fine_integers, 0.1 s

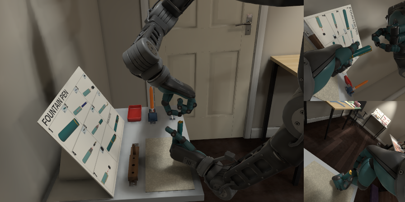R 226 -8 181, 1 1 -100, -100 -7 -1, 1, tips 17 34 106, 20 56 108, 7 45 63, -10 43 56. L 229 -63 100, 11 -95 31, -98 -15 -11, 0, tips 65 -96 79, 23 -46 56, 5 -44 52, -12 -42 47. Base. Camera 309 643 559, 0 -90 -44, -100 3 -6
22641,-847,18128,-22967,21314,9,118,1658,3441,10644,1955,5631,10762,654,4487,6259,-986,4331,5607,22945,-6261,10032,10027,-10082,15279,0,6507,-9573,7940,2269,-4569,5644,532,-4439,5183,-1217,-4231,4680,0,0,0

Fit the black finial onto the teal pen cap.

22558,-743,17828,-23932,20340,-58,0,1858,4141,10344,1955,4931,10462,655,4489,6252,-985,4339,5609,22954,-6305,10041,10025,-10092,15271,0,6451,-9515,7975,2273,-4905,5526,514,-4889,5208,-1254,-4518,4589,1,10,0
